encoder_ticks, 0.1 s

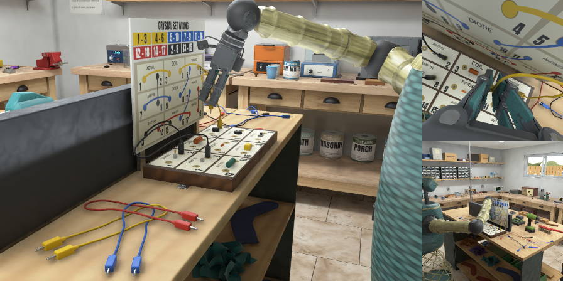R joints 105 55 96 114 -87 -85 34, 717 -202 1029, 33 16 -93, 43 -90 0, 11. Torso joints 490. Base. Camera 51 684 1219, 57 -77 -27, -80 -60 2
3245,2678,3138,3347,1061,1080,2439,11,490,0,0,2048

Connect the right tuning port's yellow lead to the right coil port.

3214,2668,3143,3332,1092,1122,2273,2,489,0,0,2048
